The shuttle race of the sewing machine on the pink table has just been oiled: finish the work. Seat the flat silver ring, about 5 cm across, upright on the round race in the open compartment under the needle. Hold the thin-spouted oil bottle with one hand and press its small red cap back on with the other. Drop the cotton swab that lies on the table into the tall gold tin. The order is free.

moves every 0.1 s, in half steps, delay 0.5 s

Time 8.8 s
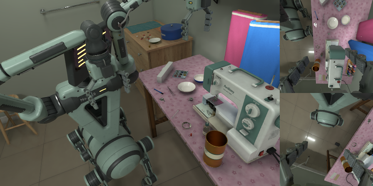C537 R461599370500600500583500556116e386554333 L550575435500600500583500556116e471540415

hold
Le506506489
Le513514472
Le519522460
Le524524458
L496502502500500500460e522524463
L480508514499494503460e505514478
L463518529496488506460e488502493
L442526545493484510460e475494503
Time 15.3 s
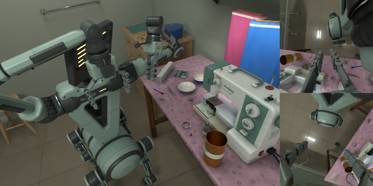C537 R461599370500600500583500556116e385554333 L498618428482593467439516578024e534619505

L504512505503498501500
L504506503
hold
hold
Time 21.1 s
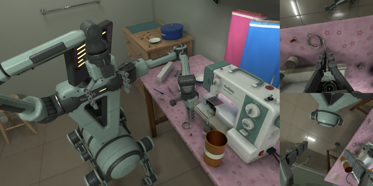C537 R461599370500600500583500556116e385554333 L542674411513599506458500591001e543620492

L500434500501500497500
L500418500501502497500
L500412500501502497500
L500414500501502497500
Re500500500 L500436500e509484481
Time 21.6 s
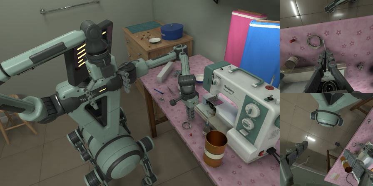C537 R461599370500600500583500556116e386554333 L542671411512599506458500591001e544620491

L500458500e502480490
L500468500502500499500e499474494
L500470500e497466495
L500468500e497468499
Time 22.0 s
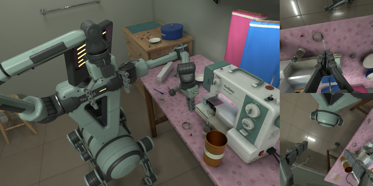C537 R461599370500600500583500556116e386554333 L542653411515599506459501591001e546618487

L500464500500502500500e496468497
L501458497e496462500
L501448497499502498500e491452500
L501446493498504501500e490450498
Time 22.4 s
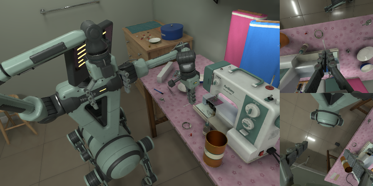C537 R461599370500600500583500556116e386554333 L542644411515599507460500591001e546612485

L502452475496512511500
L505464454491520519500
L506482433485526529500
L505496427483528530500
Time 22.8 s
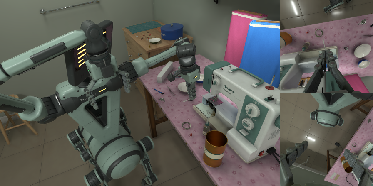C537 R461599370500600500583500556116e386554333 L542635411516599507461500592001e545604485

L506502433486528522500e503476472
L505500445491526509500
L506498455496524495500
L505502464500522482500
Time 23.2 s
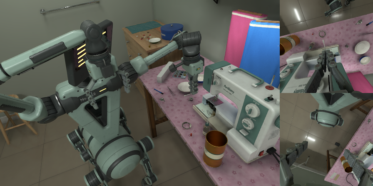C537 R461599370500600500583500556116e386554333 L543626404505600501471500596001e545597480

L505502473504520471500
L504500480507518464500
L506498484508516456500
L506498489508516452500e489464476
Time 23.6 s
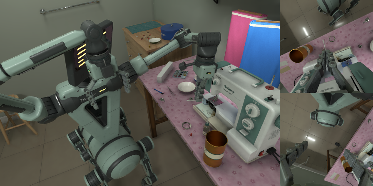C537 R461599370500600500583500556116e385554333 L544625391491599494489505599001e545592475

L505500491509516449500e486462475
L504500494511514448500
L506498493513512448500
L506496493510514447500
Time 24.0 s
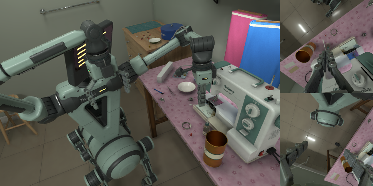C537 R461599370500600500583500556116e386554333 L545626384514599498507501600001e545585467

L504498489509514447500
L504498485508514450500
L503498479505514454500e483472455
L503498474501514460500e484476457
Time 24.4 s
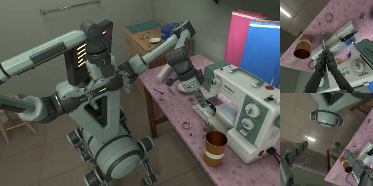C537 R461599370500600500583500556116e386554333 L546626382547588501515490598001e543579463

L504498465495512469500
L506500455489512481500
L507502444483512492500
L507502435478512504500
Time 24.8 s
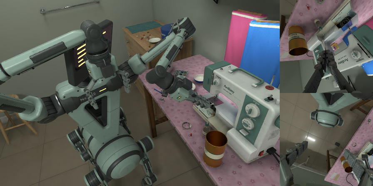C537 R461599370500600500583500556116e386554333 L548625379581559500519475595001e539571451

L505502431475512512500e514524493
L504502438475510514500e516526497
L506502455481508511500
L503500470487506506500
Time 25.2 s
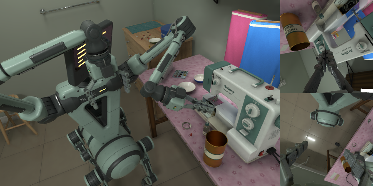C537 R461599370500600500583500556116e386554333 L549625371591541489522476594001e538570443

L500502482493504503500
L499502489496502502500
hold
hold
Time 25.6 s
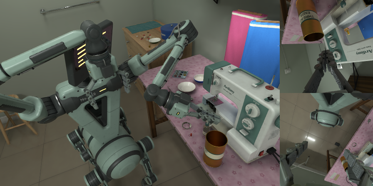C537 R461599370500600500583500556116e385554333 L550625358587544477529492595001e540573441

hold
L500508500
L500520500
L500532500
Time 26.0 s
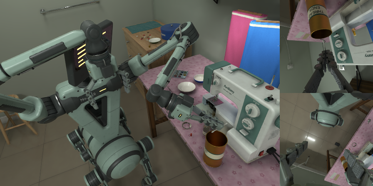C537 R461599370500600500583500556116e385554333 L550625353584545471532500595001e541575441

L501540502
L500542500
L500540500
L500532500
L500524500499500503514
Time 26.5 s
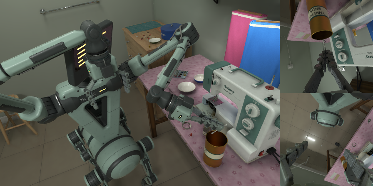C537 R461599370500600500583500556116e386554333 L550628353584545471532500595001e541576440

L500512500
L500504500500500500500
L500500500
hold
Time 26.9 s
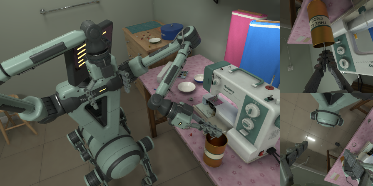C537 R461599370500600500583500556116e386554333 L550636353585545471532500595001e543579437

hold
hold
hold
R500500500500500500460 L497484504502508504500
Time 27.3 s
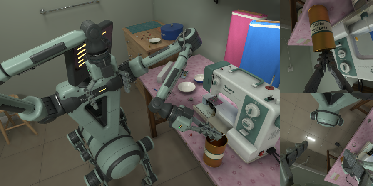C537 R461599370500600500583500556116e386554333 L550639353584545471532500595001e543580436

R503502501499498498460 L493468510504516509504
R513510500497492493460 L482462524508522516500
R526520499496482486500 L473468537512528521500
R541532498494474478500 L467480547513534523500e504524613
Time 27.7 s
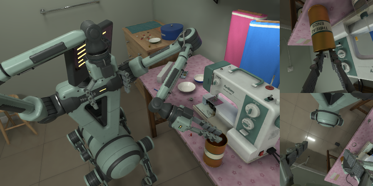C537 R461599370500600500583500556116e386554333 L550639353584545471532500595020e543580436

R553540500494468472460 L464496555515534522500
R556544498493464470460 L467516557517534523500
R556544498493462470471e501528473 L472536557519534522500
R556542498490464469500 L476554558521534521500e503590578
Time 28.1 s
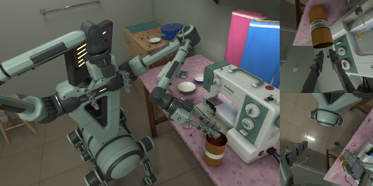C537 R463600369504600498580498560114e386555332 L547633357575554463545499589020e545581454

R556542498490464469500 L482566555520532519500
R558544497492464468500 L490576549519526517500
R556544496493464470500 L494580540520522515500
R554542497493464470500 L497580532519518511500
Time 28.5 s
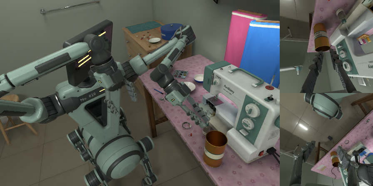C537 R473608369522598497564488576076e387559328 L541633367557568454564499577024e545589471

R556542498492464468500 L500574524515514508500
R557544500492464468500 L501560515510510507500
R555544499490464469500e508556470 L501542506506506504500
R555542499490464469500e509560472 L500528500
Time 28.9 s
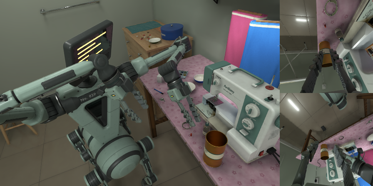C537 R487619369546589500533482593056e388569320 L536648380532583454582500558024e544611489

R555544499493462470500e511568473 L500518500
R556544496493464470500 L500510500
R554542497493466470500
R543534498493472475500 L500502500
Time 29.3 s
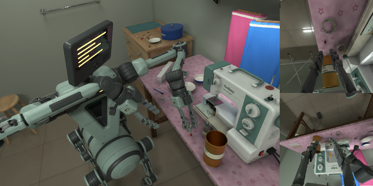C537 R499628369564576511502484599056e391581313 L536663385522589459587500549024e543616492

R530526497494480483500
R515512499498490490500
R505504497
R501500497500500500500
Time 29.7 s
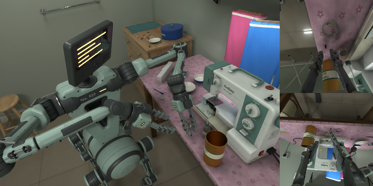C537 R510636369573564524475492597056e393593308 L536667385522589460587500549024e543617492

hold
R500500500
L500502500
L500508500
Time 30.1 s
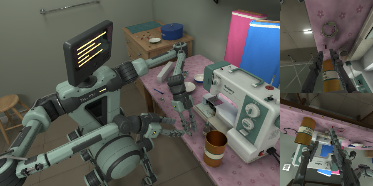C537 R517642369577554534459500591056e396603306 L536667385522589460587500549024e543617492

L500516500
L500518500
L499516498
L499514498
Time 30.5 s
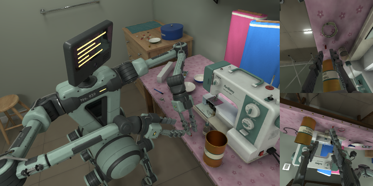C537 R517642369577554534459500591056e396603306 L536667385522589460587500549024e543617492

L500514500
hold
L500502500
hold
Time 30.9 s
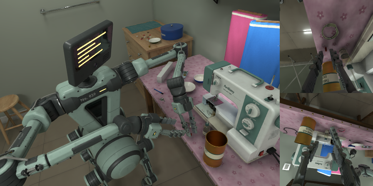C537 R517642369577554534460500591056e396603306 L536671385522589460587500549024e543617492

L500500500500500500476
hold
hold
hold
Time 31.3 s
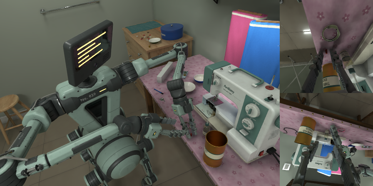C537 R517642369577554534460500591056e396603306 L536672385522589460587500549024e543617492

hold
hold
hold
hold
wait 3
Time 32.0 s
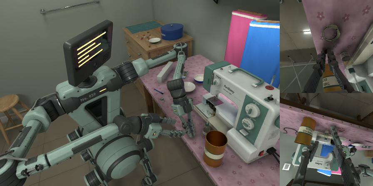C537 R517642369577554534460500591056e396603306 L536672385522589460587500549007e543617492

hold
L501480502
L501458502
L504436503
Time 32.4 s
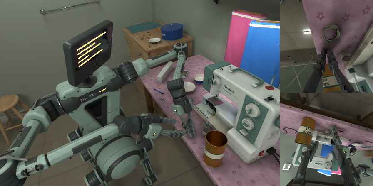C537 R517642369577554534460500591056e396603306 L536672385522589460587500549006e543617492

R503502501 L505422502
R512510507 L507416501500498500500
R526518512 L511418499500496500500
R539528517 L514424498500494500500
R550536521 L519432498500492500500
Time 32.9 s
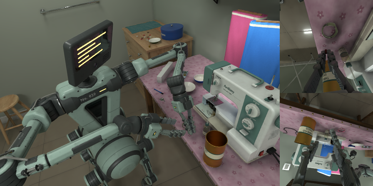C537 R517642369577554534459500591056e396603306 L537664385522589460587500549006e543617492

R553540524 L528446498500490500500
R555538523 L538462500500488500500
R555538523 L547476502502488499500
R553536524 L552486502500488500500
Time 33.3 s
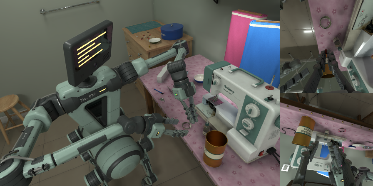C537 R521645371577554534459500591056e399604307 L538648385523589460586500550006e544613491

R544532519 L545494501500488500500
R534524515 L532496503499492498500
R522518510 L516498501499496498500
R517512508
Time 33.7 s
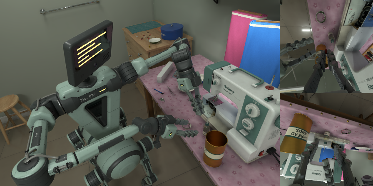C537 R534654376577555534459500591056e415610312 L547637385526589463582500558006e545609487

R511506504
R505504502
hold
hold
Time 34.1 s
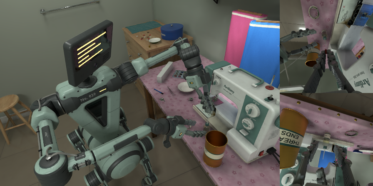C537 R542660380577555534459500591056e423614316 L554635386528589464578500563006e545609487

hold
R508504503500500500494 L500504500
R516512506500500500490 L499510498
R522518510 L499514498
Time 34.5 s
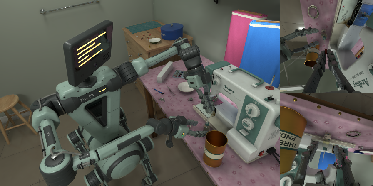C537 R544661381577554534459500591056e424615316 L554636386528589464578500563006e545609487

R525518510 L500514500
R525516510 L500514500
R520516510 L500514500
R519516509 L500512500
R519512507e518502514 L499512498
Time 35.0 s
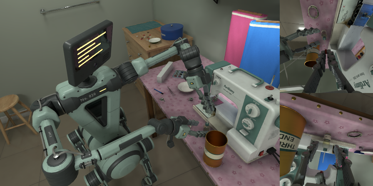C537 R546663382577555534459500591055e427617318 L554637385528589465578500563006e545609487

R511506504
hold
hold
R500500500500500500482
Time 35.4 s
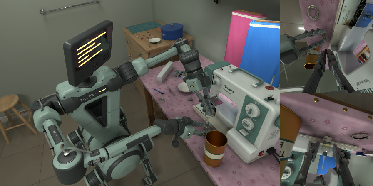C537 R550666384577554534459500591046e431619321 L554640385528589464578500563006e545610488

hold
hold
hold
hold
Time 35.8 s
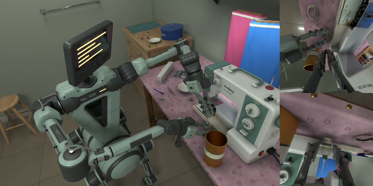C537 R553668385577554534459500591046e433619323 L554641385528589464578500563006e544611488

hold
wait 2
L501504502
L501506502
L503504501
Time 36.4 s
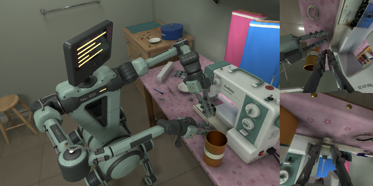C537 R553668385577554534459500591029e433619323 L554641385528589464578500563006e544611488

L502502499
L500502500
L500502500
hold
hold
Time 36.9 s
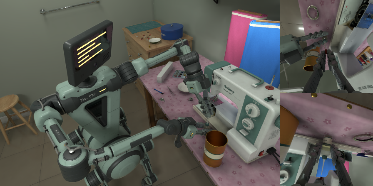C537 R553668385577554534459500591029e433619323 L554642385528589464578500563006e544611488

hold
hold
hold
L500502500
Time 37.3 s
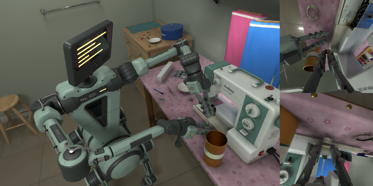C537 R553668385577554534459500591029e433619323 L554642385528589464578500563006e544611488

L500504500
L500508500
L500508500
L500508500
L500506500
L500504500
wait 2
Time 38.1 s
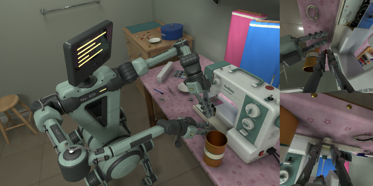C537 R553668385577554534459500591029e433619323 L554643385528589465578500563006e544612489

hold
L500504500
L500510500
L500512500
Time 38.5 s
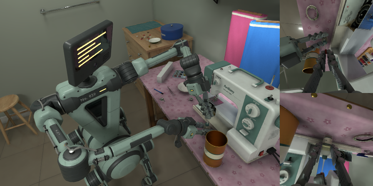C537 R553668385577554534459500591029e433619323 L554645385528589464578500563006e544612489

L500512500
L500516500
L500522500
L500524500
L500530500
